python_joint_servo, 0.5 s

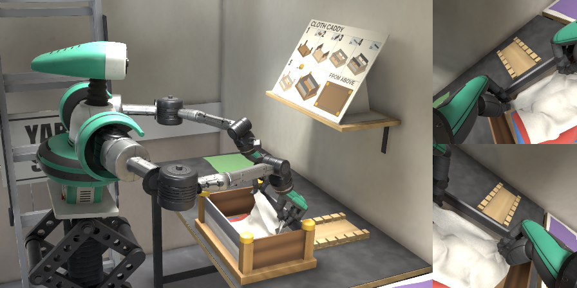R joints 88 76 -85 97 -97 60 -156, 520 -369 915, -20 11 -97, 98 2 -20, 0, tips 18 40 122, 24 47 125, 6 42 123, -10 43 56, -22 42 51. L joints 95 -12 -86 59 63 -81 73, 517 -199 950, -21 -7 -97, -98 2 21, 0, tips 14 -39 125, 24 -49 125, 7 -52 127, -10 -43 56, -22 -42 51. Torso joints 242. Base. Camera -214 -1569 1660, 37 87 -34, 92 -38 2
right.servo_j([1.529, 1.328, -1.482, 1.690, -1.685, 1.049, -2.730])
right.gripper.move(0.000)
right.move_thumb(0.018, 0.040, 0.122)
right.move_index(0.024, 0.047, 0.125)
right.move_middle(0.006, 0.042, 0.123)
right.move_ring(-0.010, 0.043, 0.056)
right.move_little(-0.022, 0.042, 0.051)
left.servo_j([1.649, -0.212, -1.507, 1.031, 1.105, -1.406, 1.281])
left.gripper.move(0.000)
left.move_thumb(0.014, -0.039, 0.125)
left.move_index(0.024, -0.049, 0.125)
left.move_middle(0.007, -0.052, 0.127)
left.move_ring(-0.010, -0.043, 0.056)
left.move_little(-0.022, -0.042, 0.051)
torso.move(0.242)
base.move(0.000, 0.000, 0.000)

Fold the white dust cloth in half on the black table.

right.servo_j([1.553, 1.231, -1.585, 1.552, -1.615, 1.071, -2.794])
right.move_thumb(0.020, 0.071, 0.105)
right.move_index(0.017, 0.028, 0.115)
right.move_middle(0.004, 0.030, 0.115)
right.move_little(-0.021, 0.041, 0.051)
left.servo_j([1.624, -0.292, -1.480, 0.837, 1.161, -1.395, 1.157])
left.move_thumb(0.020, -0.083, 0.100)
left.move_index(0.017, -0.029, 0.115)
left.move_middle(0.003, -0.029, 0.112)
left.move_ring(-0.011, -0.043, 0.056)
left.move_little(-0.021, -0.042, 0.051)
torso.move(0.240)
base.move(0.000, 0.000, 0.001)
